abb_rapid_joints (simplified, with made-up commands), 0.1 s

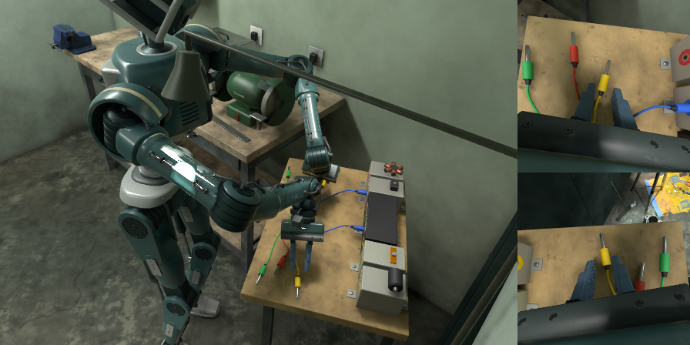R joints 78 23 -110 88 61 -97 -28, 472 -208 51, 10 -58 -81, -98 -18 0, 26. L joints 83 15 -117 81 69 -92 -28, 487 177 51, 11 58 -81, 98 -18 0, 25. Torso joints 502. Base. Camera 510 -882 897, -18 76 -62, 97 25 3
T_ROB_R: MoveAbsJ [78.0,23.1,-110.1,87.5,61.1,-96.5,-28.3], v10, fine, tool0;
T_ROB_R: g_MoveTo 25.5;
T_ROB_L: MoveAbsJ [82.6,14.9,-117.1,80.8,68.8,-91.8,-27.5], v10, fine, tool0;
T_ROB_L: g_MoveTo 25.5;
Set_torso [502.0];
Set_base [0.0,0.0,0.0];

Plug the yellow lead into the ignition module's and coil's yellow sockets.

T_ROB_R: MoveAbsJ [77.7,23.0,-110.2,87.2,60.9,-96.2,-28.3], v20, fine, tool0;
T_ROB_L: MoveAbsJ [82.5,15.1,-117.2,80.9,68.5,-91.5,-27.6], v10, fine, tool0;
Set_base [0.1,0.0,0.0];
